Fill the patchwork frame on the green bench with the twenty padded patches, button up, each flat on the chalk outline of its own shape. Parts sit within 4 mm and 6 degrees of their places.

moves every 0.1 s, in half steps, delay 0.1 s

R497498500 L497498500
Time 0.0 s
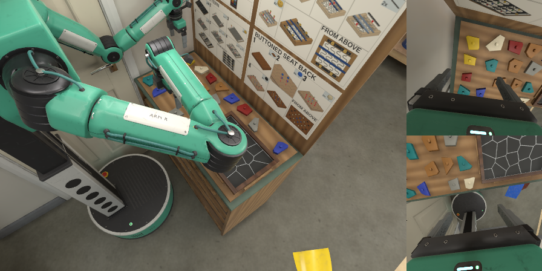C560 R465673394500600500558500419110e508622312 L465693508500600500558500419110e387674468

B500497499
B501490497
B503479494
B504468492
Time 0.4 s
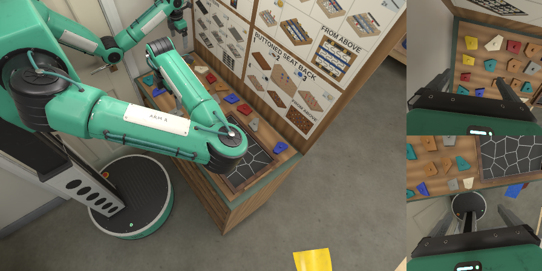C560 R466673392500600499558500419110e509622310 L467693506500600500558500418110e389674467

B504459489
B505451486
B506443484
B506438484
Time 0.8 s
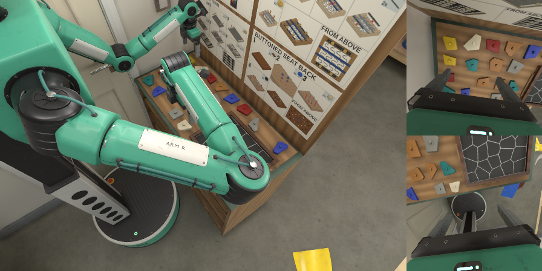C560 R480673374500600500555500416110e518622293 L485693487500600500555500416110e403674454

B506435483
B507433481
B507432481
B507433482
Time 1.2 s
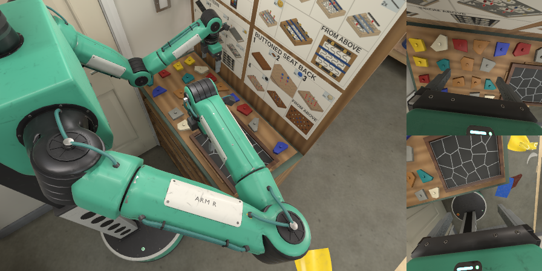C560 R498673346499600500550500414110e532622264 L509693459500600500550500413110e425674431

B506437483
B506442484
B505448485
B504456488
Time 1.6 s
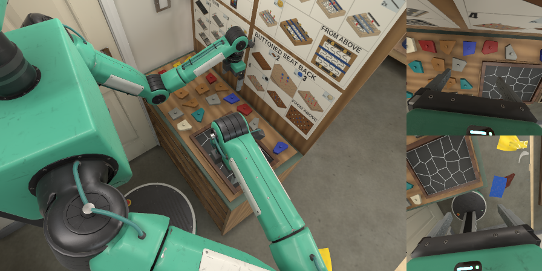C560 R515673319499600500546500411110e544622235 L531693431500600501546501411110e446674407

B504466491
B503476493
B502486496
hold
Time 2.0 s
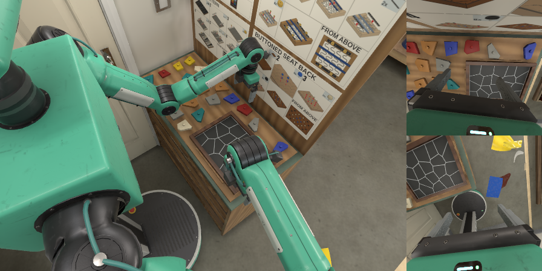C560 R522673305499600500544500410110e550622219 L542693417500600500543501410110e458674393

hold
hold
hold
hold
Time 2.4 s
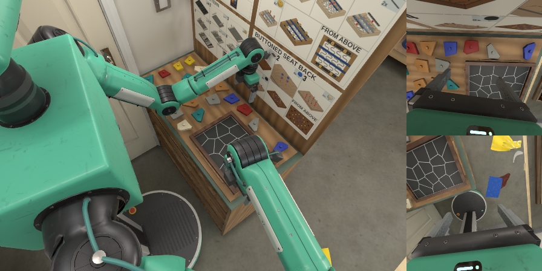C560 R522673305500600500544500410110e551622217 L541693418500600500544500410110e459674392

hold
hold
hold
hold
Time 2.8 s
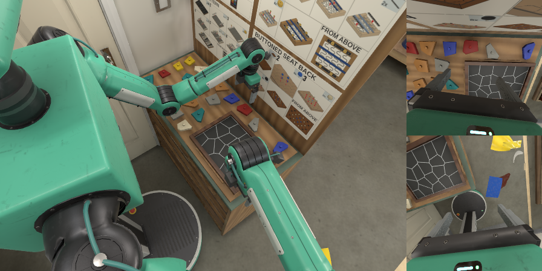C560 R523673305499600500544500410110e551622217 L542693417500600500543500410110e459674391

Le500496516
Le495494529
L498496501e494496538
Le495496542
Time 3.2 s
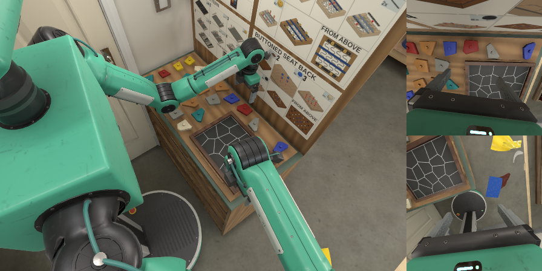C560 R522673305499600500544500410110e551622217 L542693417500600500544500410110e458674394

R497496500e504508502 Le494498545
Re504510502 L497496500e494498548
Re505512503 Le495498549
Re505514503 Le498498550
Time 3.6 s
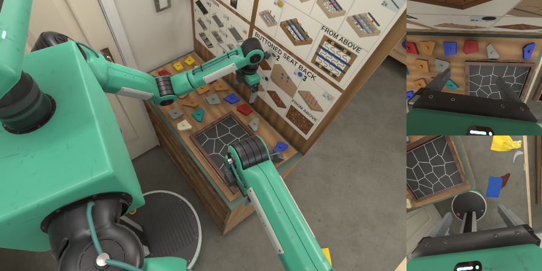C560 R522673305499600500544500410110e551624217 L542693417500600501544501410110e456674404

Re507516505 Le500498548
Re505518506 L498496501e501498547
Re507520505 Le503498546
Re507520505 Le505500542
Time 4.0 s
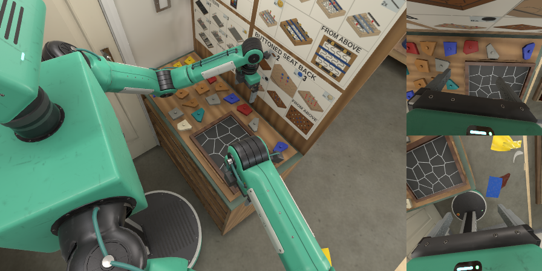C560 R522673305499600500544500410110e552627218 L542693417500600501544501410110e455674414

Re506520508 L499496498e506500541
Re506522508 Le508500539
Re506524508 Le507500538
Re506522508 Le506500533
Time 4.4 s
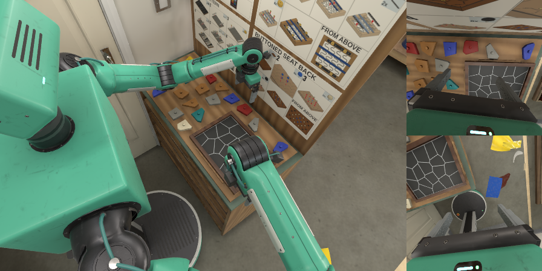C560 R522673305499600500544500410110e554631219 L542693417500600501544501410110e455674423

Re506520508 Le506498531
Re506520508 Le507498528
Re505520506 Le508498527
Re506520508 Le507500525
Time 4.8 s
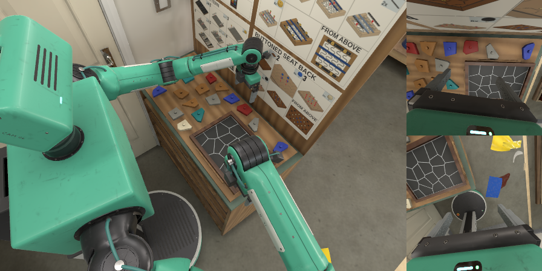C560 R522673305499600500544500410110e555636220 L542693417500600501544501410110e456674430

Re505522509 Le509502521
Re505522509 Le508502519
R497500500e503522508 Le508502517
Re503520508 Le508502514
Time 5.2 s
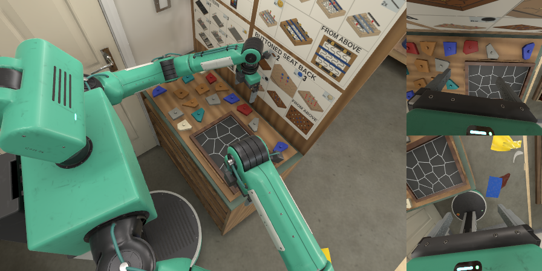C560 R522673305499600500544500410110e556640222 L542693417500600501544501410110e457675435

Re503520508 Le507504512
Re503520508 L499498498e509506511
Re502518506 Le507504509
Re502514506 Le506502508
